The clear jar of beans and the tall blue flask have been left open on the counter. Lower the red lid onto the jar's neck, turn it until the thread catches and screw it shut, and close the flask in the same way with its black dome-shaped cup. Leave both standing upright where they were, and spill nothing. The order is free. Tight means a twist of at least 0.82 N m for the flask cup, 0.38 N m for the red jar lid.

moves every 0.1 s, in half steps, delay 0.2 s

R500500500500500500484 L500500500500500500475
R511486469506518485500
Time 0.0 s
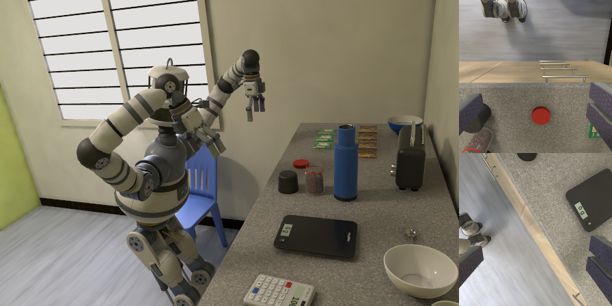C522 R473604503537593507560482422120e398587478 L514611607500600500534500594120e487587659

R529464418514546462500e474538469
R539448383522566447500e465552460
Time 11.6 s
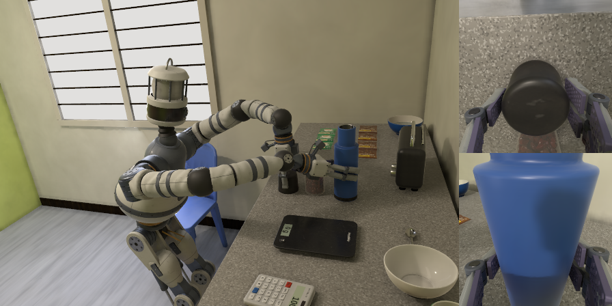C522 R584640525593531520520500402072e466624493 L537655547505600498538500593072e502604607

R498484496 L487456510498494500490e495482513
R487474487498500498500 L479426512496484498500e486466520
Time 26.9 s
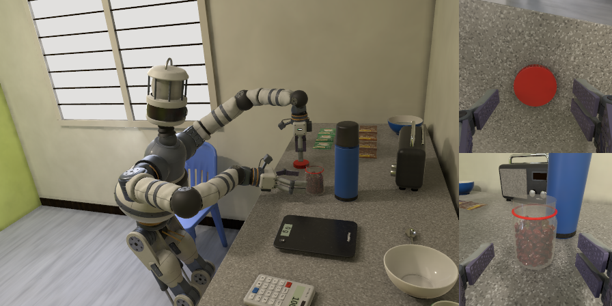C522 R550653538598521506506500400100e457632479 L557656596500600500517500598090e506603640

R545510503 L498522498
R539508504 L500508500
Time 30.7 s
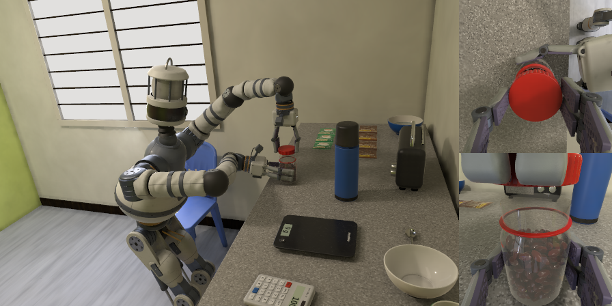C522 R541656566597521485484500401064e474633508 L539632566500600500408500540063e494591613

L500522500e508500517
L500522500e510504515
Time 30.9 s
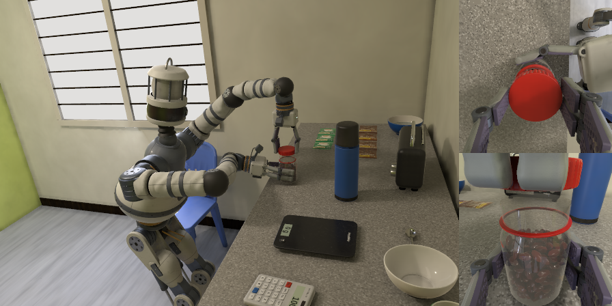C522 R541656566597521485484500401064e474633508 L539634566500600500408500540063e495591614

L500522500
L500518500500506500500
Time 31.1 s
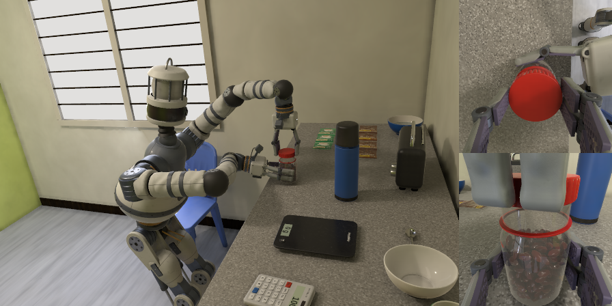C522 R541656566597521485484500401064e474633508 L539636566501600499408501540063e496591616

L500512502500532500500
L502506500500562500500
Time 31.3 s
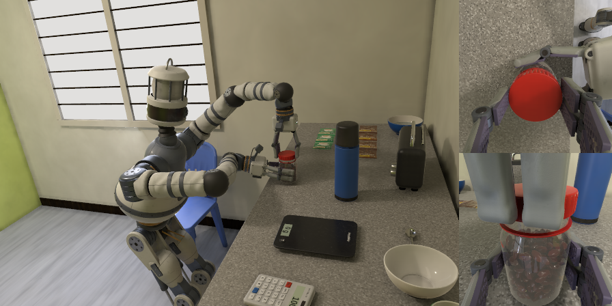C522 R541656566597521485485500401064e474633508 L539638566500600500409501541063e496591617

L502506500500590500500
L502506500502606500500
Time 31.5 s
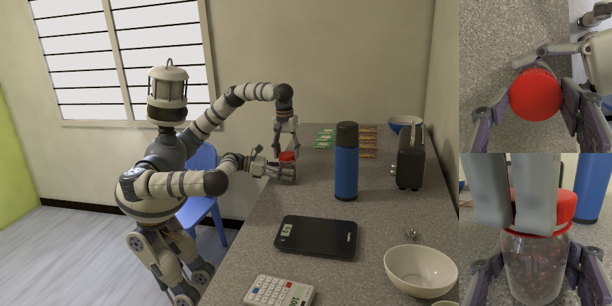C522 R541656566597521485484500401064e474633509 L539638566500600500419501559063e496592617

L502506500500612500500e513514509
L502506500500616500500
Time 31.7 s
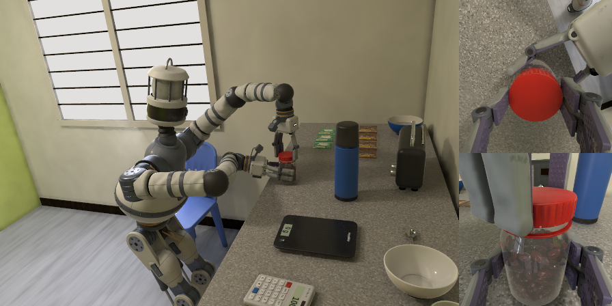C522 R541656566597521485484500401064e474633508 L539638566500600500445500584063e497593617

L502506500500616500500
L502506500500614500500e513514507
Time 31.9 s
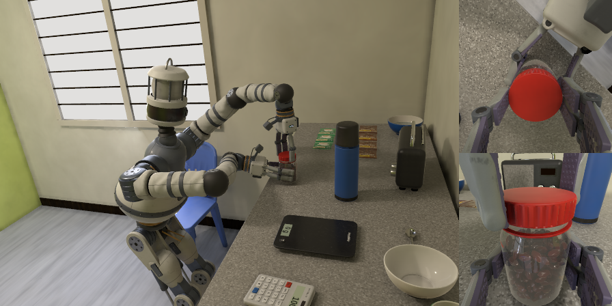C522 R541656566597521485484500401064e474633508 L539638566500600500483500599063e499594618

L502506500500614500500
L502506500500614500500
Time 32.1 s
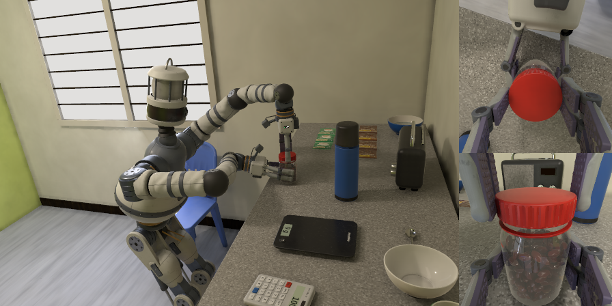C522 R541656566597521485484500401064e474633508 L539638566500600500523500597063e500595618

L500506498502616500500
L500506498502616500500e512516503
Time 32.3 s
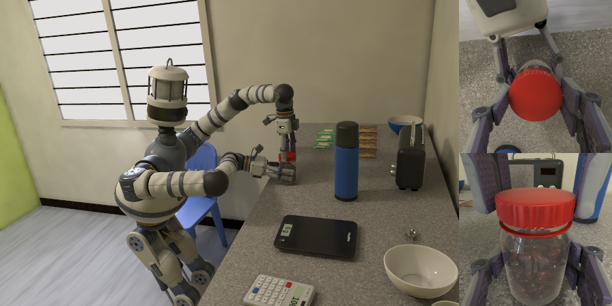C522 R541656566597521485484500401064e474633508 L539638566500600500559500580063e500596619

L500506498502614500500
L502506500500614500500
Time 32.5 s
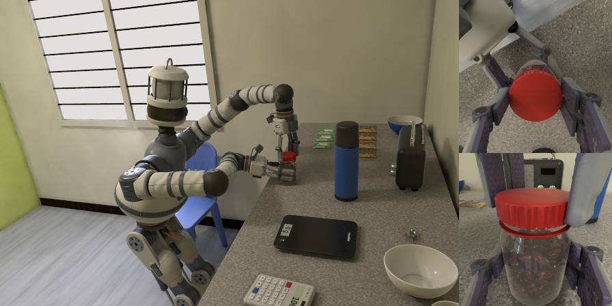C522 R541656565597521485484501401064e474633508 L539638566501600501587499550063e501597619

L502506500500614500500
L500506498502614500500
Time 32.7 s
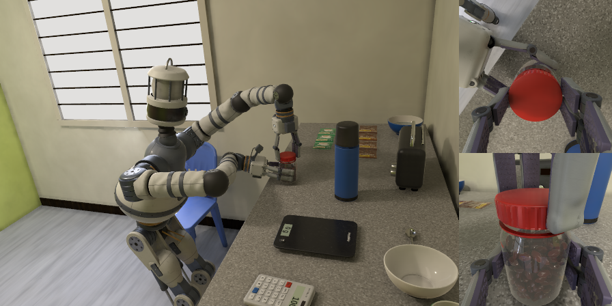C522 R541656565597521485484500401064e474633508 L539638566501600500599499512063e502598619

L500506498502616500500e508514503
L500506500502616500500
